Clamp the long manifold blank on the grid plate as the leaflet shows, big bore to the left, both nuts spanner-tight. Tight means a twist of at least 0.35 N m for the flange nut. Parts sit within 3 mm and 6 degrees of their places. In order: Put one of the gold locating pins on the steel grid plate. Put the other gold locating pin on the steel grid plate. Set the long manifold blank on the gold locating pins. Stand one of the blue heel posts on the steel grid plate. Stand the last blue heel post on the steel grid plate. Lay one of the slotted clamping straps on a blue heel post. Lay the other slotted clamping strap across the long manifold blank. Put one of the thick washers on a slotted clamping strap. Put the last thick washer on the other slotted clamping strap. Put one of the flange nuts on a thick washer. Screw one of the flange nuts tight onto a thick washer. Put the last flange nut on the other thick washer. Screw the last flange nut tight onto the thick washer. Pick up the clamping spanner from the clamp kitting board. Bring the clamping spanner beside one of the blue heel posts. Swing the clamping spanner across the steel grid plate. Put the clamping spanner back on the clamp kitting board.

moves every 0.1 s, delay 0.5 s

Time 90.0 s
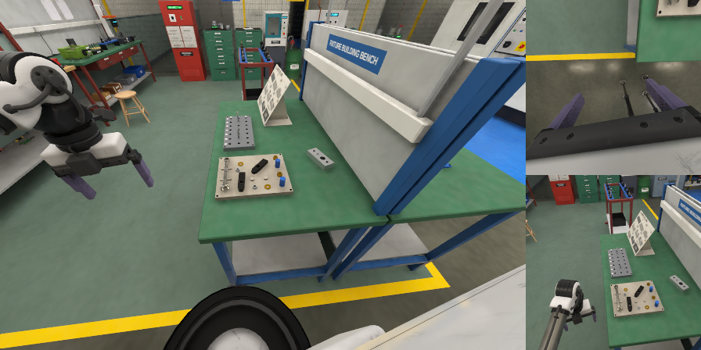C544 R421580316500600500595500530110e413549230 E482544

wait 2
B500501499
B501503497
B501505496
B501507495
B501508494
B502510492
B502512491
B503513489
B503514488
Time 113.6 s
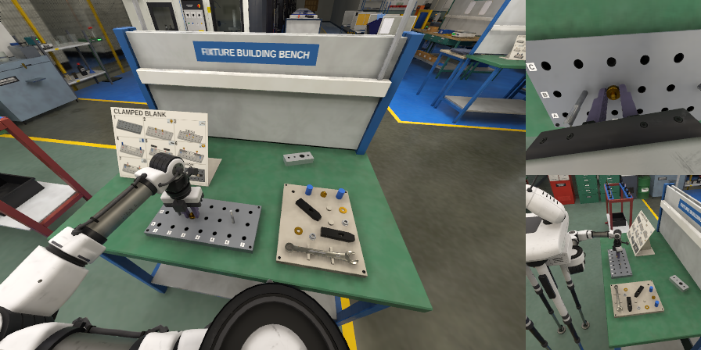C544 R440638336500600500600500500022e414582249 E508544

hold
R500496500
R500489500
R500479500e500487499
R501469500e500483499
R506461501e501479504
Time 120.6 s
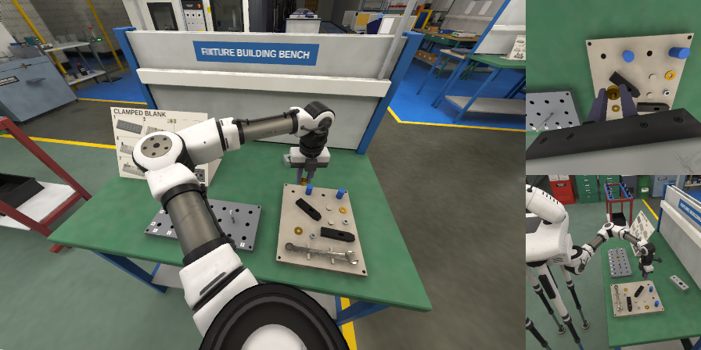C544 R535612352501600501600499500022e454558317 E508544

R447500484e470508454
R447500484e473507452
R446501483
R446500483
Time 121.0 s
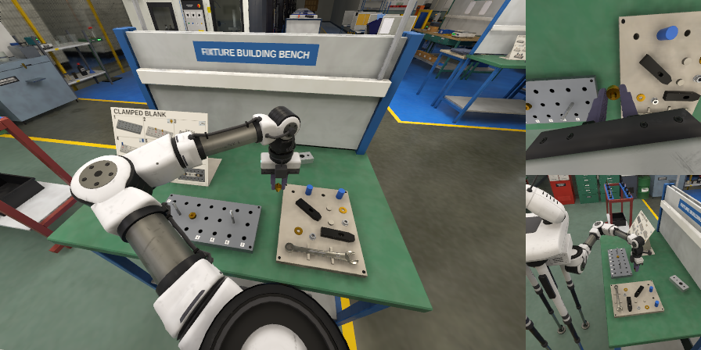C544 R513613346501600501600499500022e437561301 E508544

R448501484
R454506486e488509458
R462513489
R474520493
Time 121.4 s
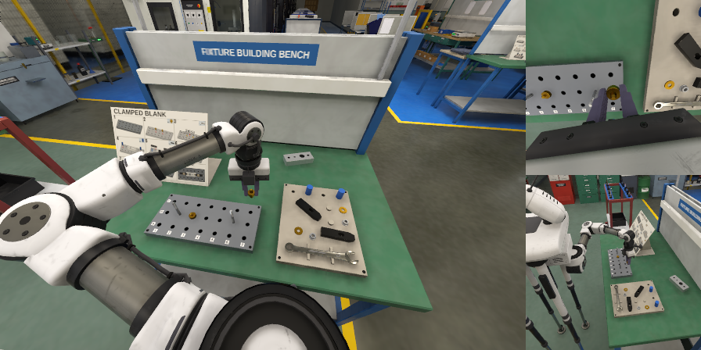C544 R491613339501600500600499500022e424564282 E508544

R485525496
R494528498
R499528499
R501524500e499510499
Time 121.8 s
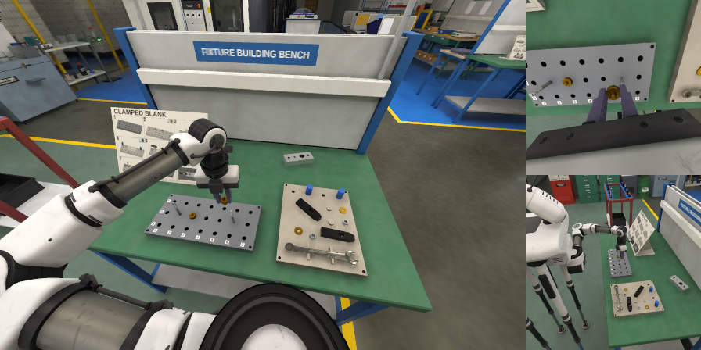C544 R471614333501600500600499500022e417568263 E508544

R500518500e499507498
R500510500e500504500
Re500503500
hold
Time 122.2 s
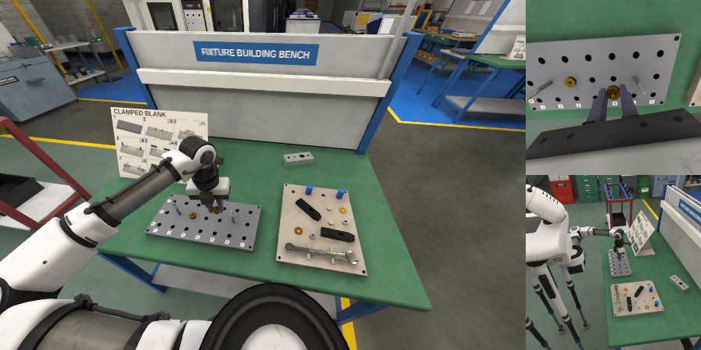C544 R465625332500600500600500500022e415575256 E508544

hold
hold
hold
R500503500501500500500
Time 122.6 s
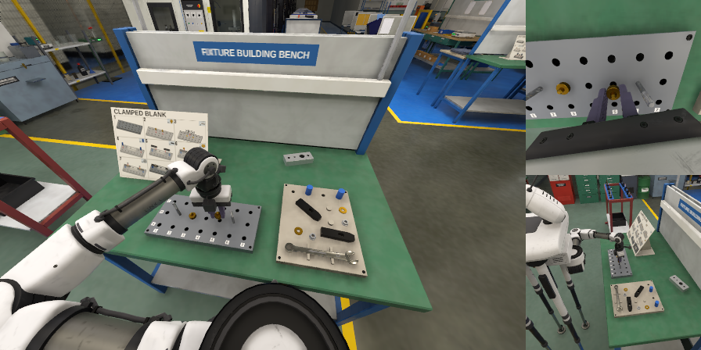C544 R465632332500600500600500500022e415579256 E508544

R499507500
R499507500
R500506500
R500505500
R500507500
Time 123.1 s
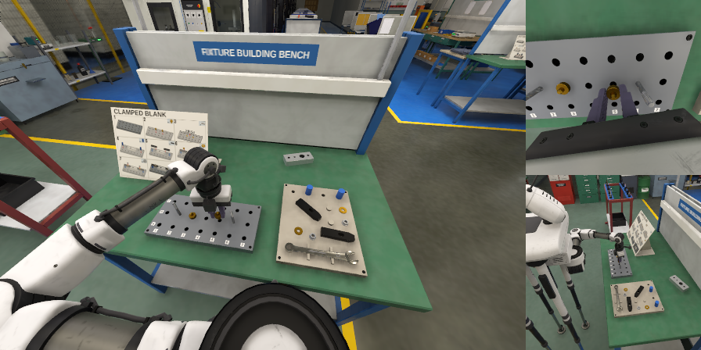C544 R465631332500600500600500500022e415578256 E508544

R500508500
R500509500
R500507500
R500504500
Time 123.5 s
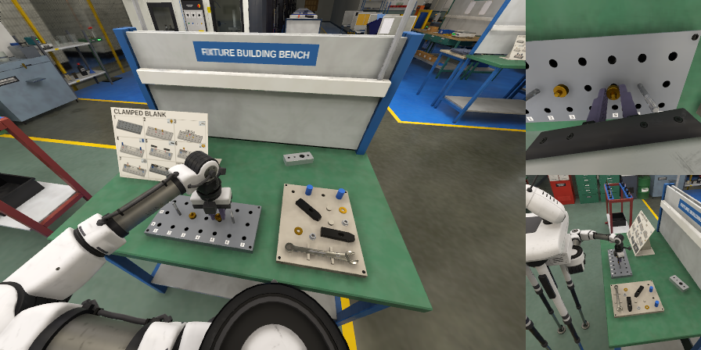C544 R465634332500600501600500500022e414580256 E508544

hold
hold
R500500500
hold
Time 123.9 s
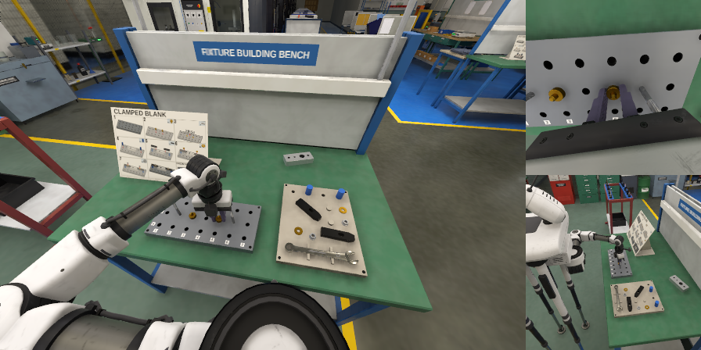C544 R465637332500600501600500500022e414582255 E508544

R500500500500500501515
hold
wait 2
R500499500
R500494500
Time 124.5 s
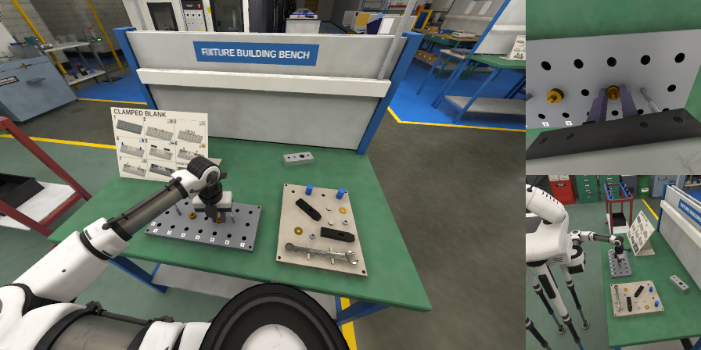C544 R465638332500600501600500500022e414582255 E508544

R500486500
R500475500e500483499
R500465500
R500457500
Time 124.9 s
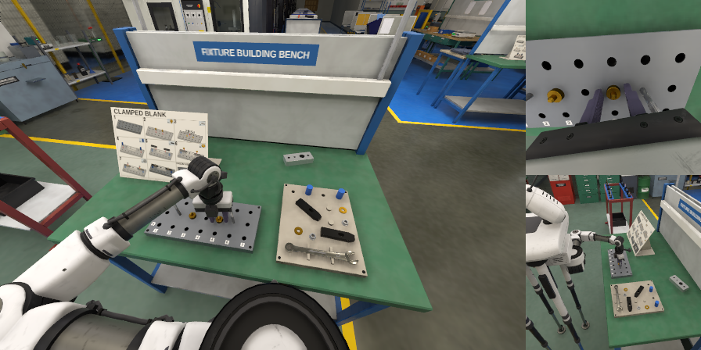C544 R465638332499600501600501500037e415582256 E508544

R500455500
R500465500
R500477500e501488501
R500490500e501492501
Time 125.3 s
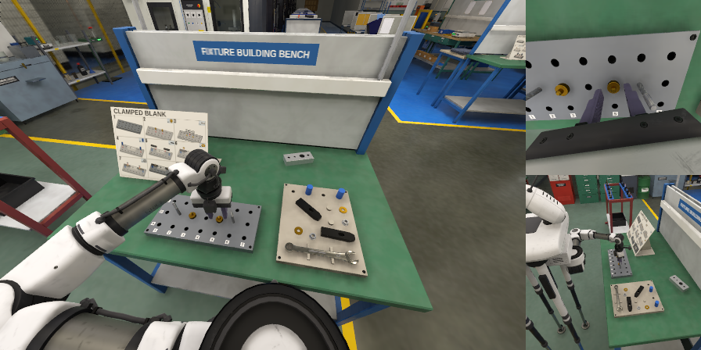C544 R465630332499600501600501500037e415578256 E508544

hold
hold
hold
B500499500
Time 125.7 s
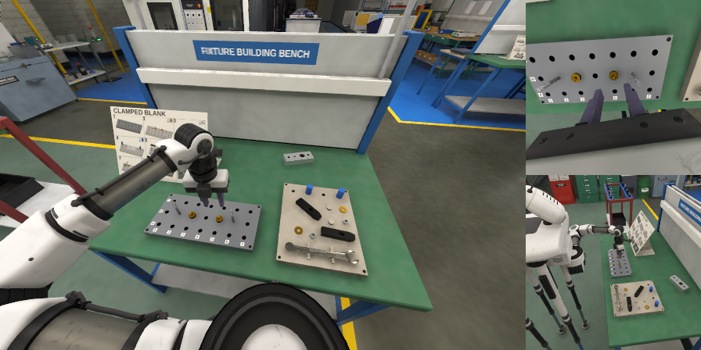C544 R465614332499600501600501500037e415570256 E508544

B506494498
B515486495
B523479493
R502501502 B522479493
B514487496
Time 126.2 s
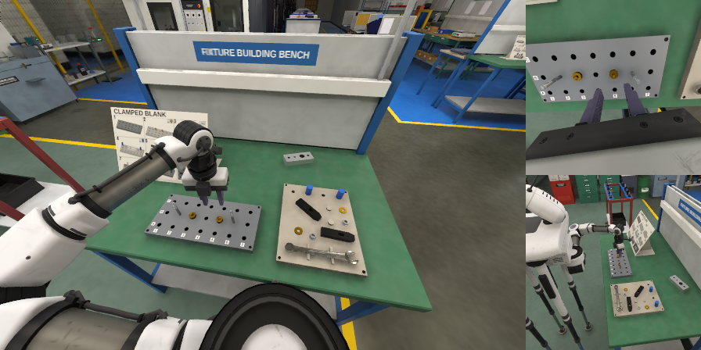C544 R465613332499600501600501500037e415569256 E508544

hold
hold
hold
hold
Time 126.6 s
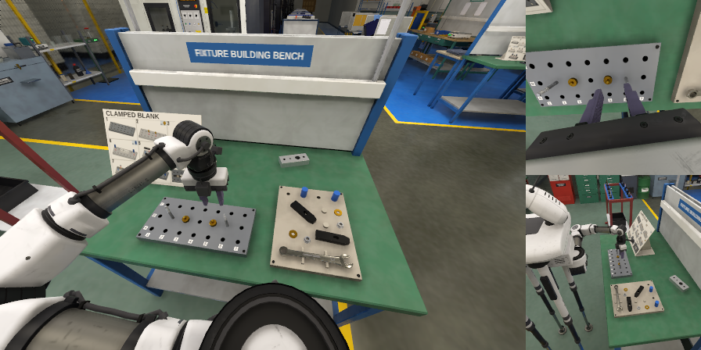C544 R465613332499600501600501500037e416569256 E508544

hold
hold
R504500505500503500540
R511500512500506500500
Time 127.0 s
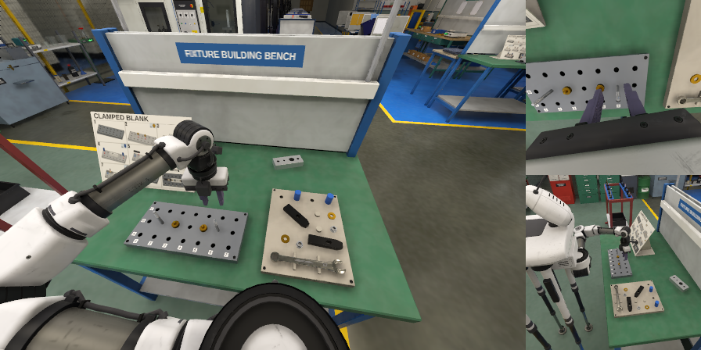C544 R465613332499600501600501500037e416569257 E508544

R520501522500511500500
R528501531500516500500
R534501537500519500500e515496551
R537501540500521500500
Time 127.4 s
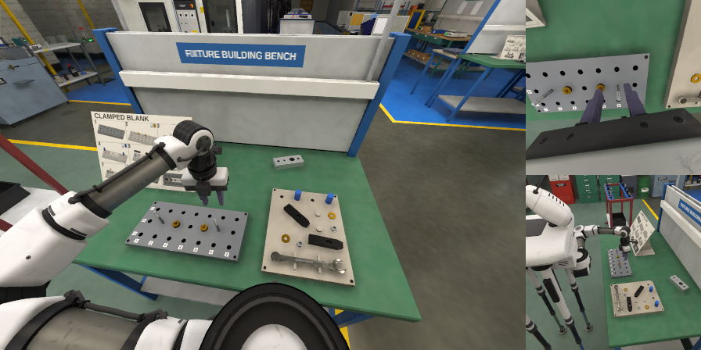C544 R465613332499600501600501500037e416569256 E508544

R538500541500521500500
R538501542500521499500
R538501542500521499500e529500549
R537501542500522500500e531498545
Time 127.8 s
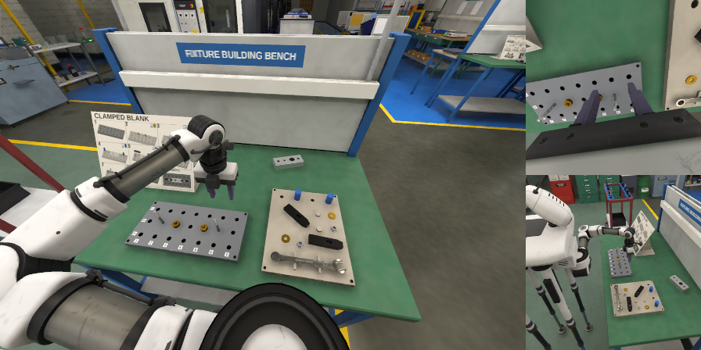C544 R472613340499600501599501486057e418569268 E508544

R537501541501522500500e534498543
R537501541501521500500
R537501541501521500500
R537501542501521500500
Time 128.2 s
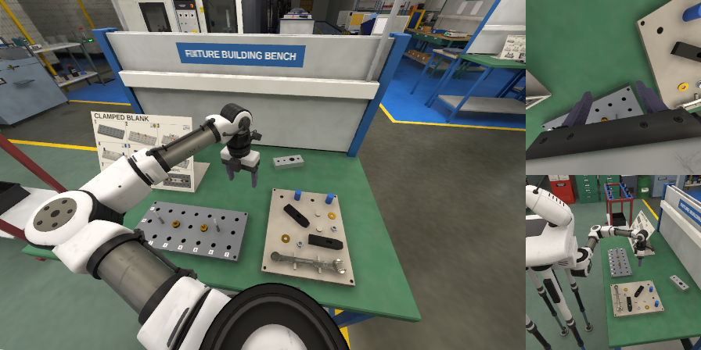C544 R488614356500600500591500458077e427569290 E508544

R537502541501522500500e544501534
R537502541501522500500e547498531
R537502541501521500500
R536503541501521500500
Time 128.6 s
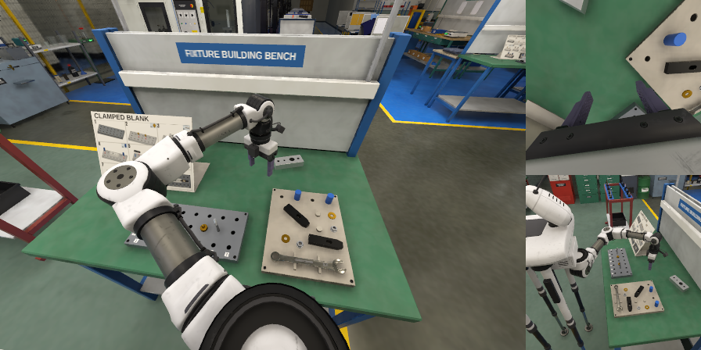C544 R503614373500600500573500432077e441568308 E508544

R530509536501518500500
R523517530501514500500
R514525522501508499500
R507528516e517510507
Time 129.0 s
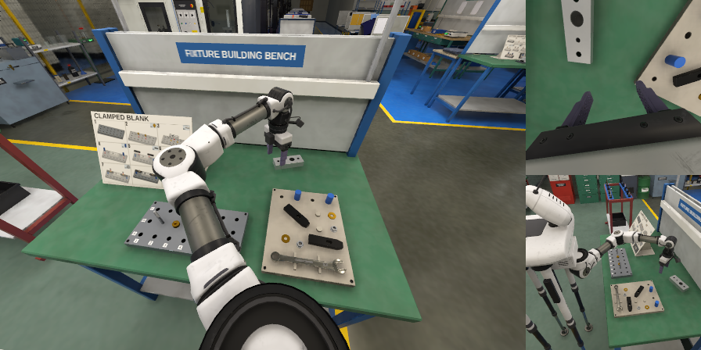C544 R519614390500600500549500413077e459569322 E508544

R502525511500500500500e509510502
R500518507e506508502
R500510503
hold
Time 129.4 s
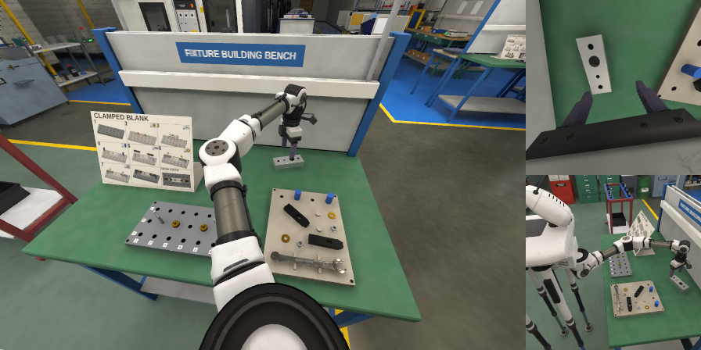C544 R532618404500600500526500403077e479571331 E508544

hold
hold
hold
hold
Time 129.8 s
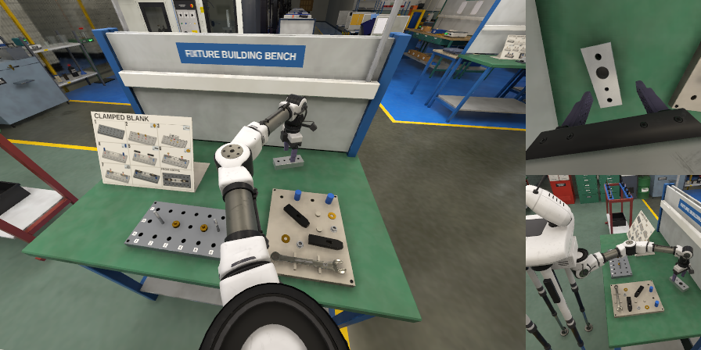C544 R534628409500600500523500403077e485576333 E508544

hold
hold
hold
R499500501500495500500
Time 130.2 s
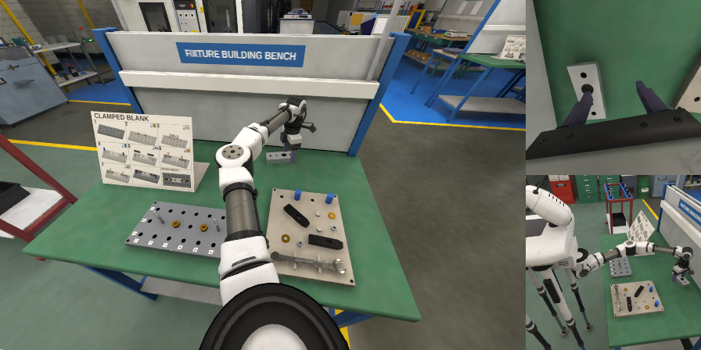C544 R534629409500600500523500403077e485576333 E508544

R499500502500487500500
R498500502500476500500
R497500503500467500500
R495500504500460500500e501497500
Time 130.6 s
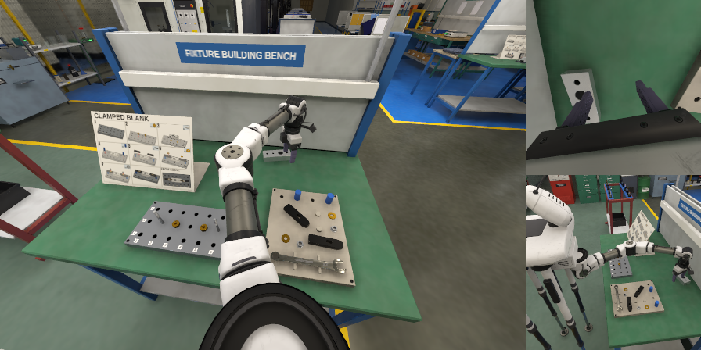C544 R534628409500600500523500403077e485576333 E508544

R495500505500456500500
R495500505500455500500
R495501504500455500500
R495501504500455500500e501498500
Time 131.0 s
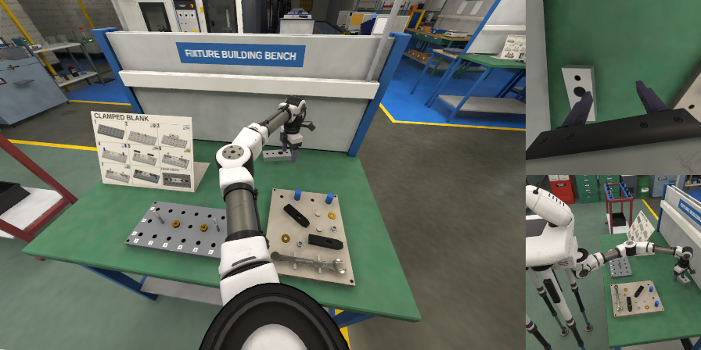C544 R534628410500600500540500408077e485576333 E508544

R495500504500455500500
R495499505500455500500
R495500504500455500500
R495501504500455500500
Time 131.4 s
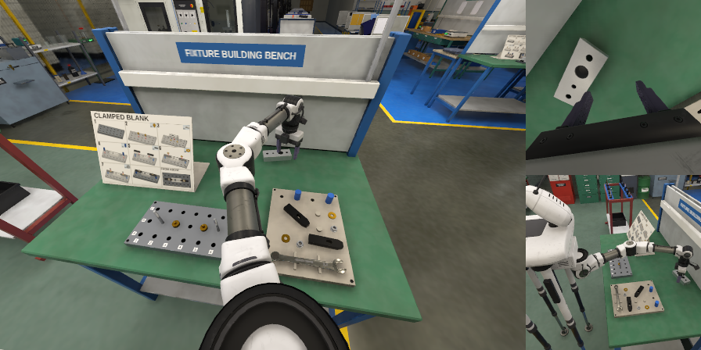C544 R532628412501600500585500447077e486576333 E508544

R495500505500454500500e503497500
R495500505500454500500
R495499505500455500500
R495500504500455500500
